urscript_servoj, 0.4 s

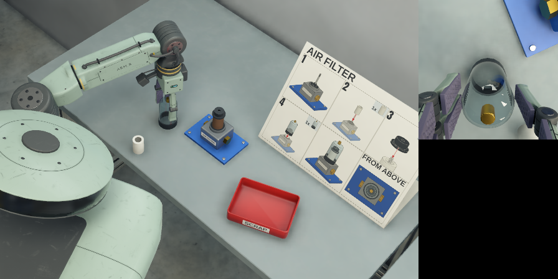R joints -48 98 79 94 -99 -101 4, 752 6 919, 0 0 -100, -78 -63 0, 60. Torso joints 618. Base. Camera -441 -416 2341, 61 15 -78, 31 -95 6
servoj([-0.8420, 1.7137, 1.3776, 1.6406, -1.7322, -1.7546, 0.0647])
rq_move(127)
set_torso([0.618])
set_base([0.000, 0.000, 0.0000])

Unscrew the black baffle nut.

servoj([-0.8137, 1.8251, 1.3384, 1.5716, -1.8315, -1.7998, 0.8813])
